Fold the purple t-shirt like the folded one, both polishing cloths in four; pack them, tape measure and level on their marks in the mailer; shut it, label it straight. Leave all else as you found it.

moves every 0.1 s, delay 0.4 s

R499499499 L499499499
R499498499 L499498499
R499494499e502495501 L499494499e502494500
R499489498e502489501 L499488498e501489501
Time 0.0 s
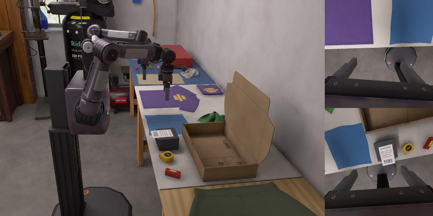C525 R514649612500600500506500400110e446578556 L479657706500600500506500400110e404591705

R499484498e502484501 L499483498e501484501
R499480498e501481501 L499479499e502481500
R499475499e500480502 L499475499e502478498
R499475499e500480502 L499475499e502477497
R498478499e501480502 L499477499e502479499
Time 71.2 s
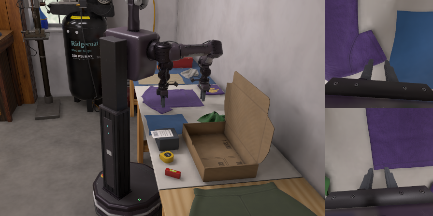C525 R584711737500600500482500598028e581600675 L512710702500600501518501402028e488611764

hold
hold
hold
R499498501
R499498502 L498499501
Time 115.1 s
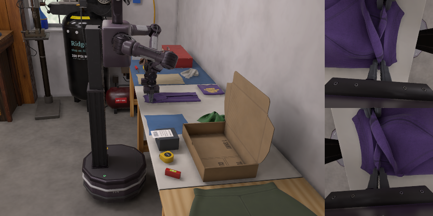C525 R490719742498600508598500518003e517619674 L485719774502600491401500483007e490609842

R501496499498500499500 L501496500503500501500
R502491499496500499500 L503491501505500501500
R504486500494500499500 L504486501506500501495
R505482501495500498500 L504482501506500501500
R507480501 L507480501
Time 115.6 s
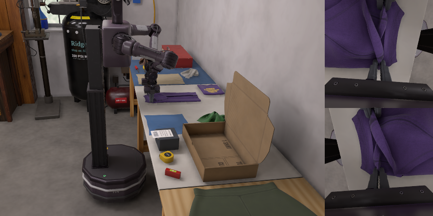C525 R491719742499600507598500518003e517618675 L485719774501600492401500483007e490609841

R509480502500500500500 L509480502500500500500
R512479502 L512480503498500500500e495483507
R515479504501500500500 L515479504
R517481504502500500500e500484492 L517481504499500499500
R518484504 L517484504499500499500
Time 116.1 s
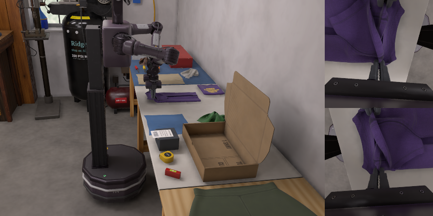C525 R495709742500600501598500518003e519613678 L490709775500600499401500483003e492602839

R518487504501500501500 L518487504498500500500
R519489504501500501500 L519489504
R520490504501500500500 L521491505
R522492505501500500500 L522491505499500499500
R523493505501500500500 L523492504
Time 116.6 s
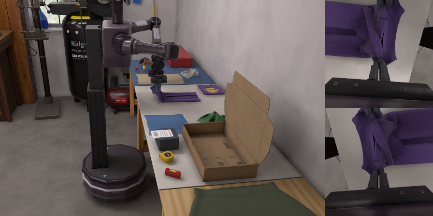C525 R505700744499600504598500518003e519605674 L499700777501600496401500483003e489595843

R523493505501500500500 L523494505499500499500
R524495505 L524495506e501496498
R524497506502500500500 L524497506499499500500e502496497
R524500506 L525500506498500499500
R525503505502500500500 L526503505498500499500
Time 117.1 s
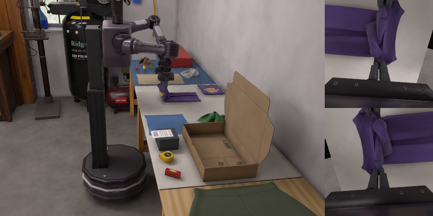C525 R518695746499600505598500518003e518603673 L512696779501600494401500483003e488593844

R526506506502500500500 L526505506498500499500
R526506506502500500500 L525506506498500499500
R516504503 L515504504
hold
hold
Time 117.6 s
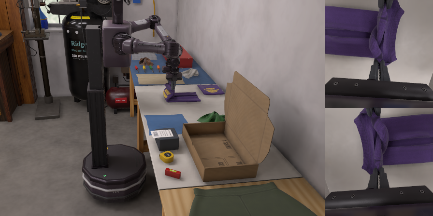C525 R533696749498600509598500518003e519603675 L527696781502600491402500483003e489593843

hold
hold
L500500500
hold
hold
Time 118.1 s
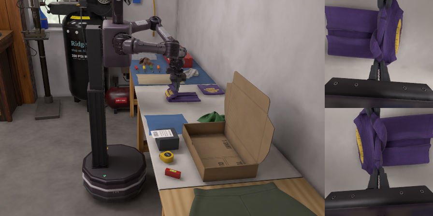C525 R537697749498600510598500518003e519604676 L531697782502599490402500483003e490594842

hold
R511504502502500500500e502500505 L511504502499500500500
R523509505 L523509505498500500500
R527511506502500501500 L527511506498500500500
R526511506502500501500 L526511506498500499500
